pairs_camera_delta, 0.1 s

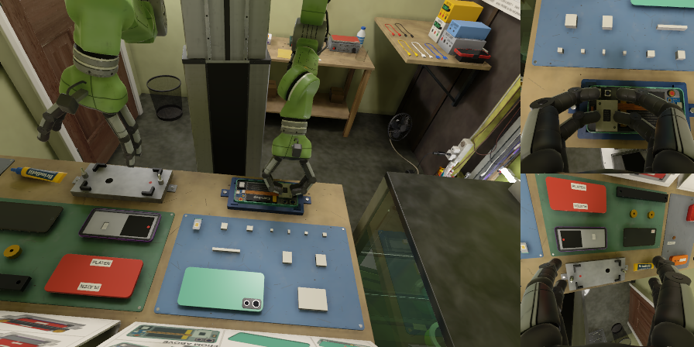R -312 -57 518, -38 72 58, -92 -30 -23, 126, tips 18 -74 147, 18 74 147, -18 74 147, -18 -74 147. L 65 49 687, -9 96 26, -100 -8 -2, 19, tips 18 18 130, 18 -17 130, -18 -17 130, -18 17 130. Base. Camera 550, 7 -70 -71

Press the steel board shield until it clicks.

R: thumb thumb_x=+0 thumb_y=+0 thumb_z=+0 index index_x=+0 index_y=+0 index_z=+0 middle middle_x=+0 middle_y=+0 middle_z=+0 ring ring_x=+0 ring_y=+0 ring_z=+0 | L: position x=-1 y=+5 z=+4 rotation rx=-0.1 ry=+0.0 rz=+0.0 grip=-7 thumb thumb_x=+0 thumb_y=+0 thumb_z=-1 index index_x=+0 index_y=+2 index_z=-1 middle middle_x=+0 middle_y=+2 middle_z=-1 ring ring_x=+0 ring_y=-2 ring_z=-1 | base forward=+0 left=+0 turn_left=+0.0
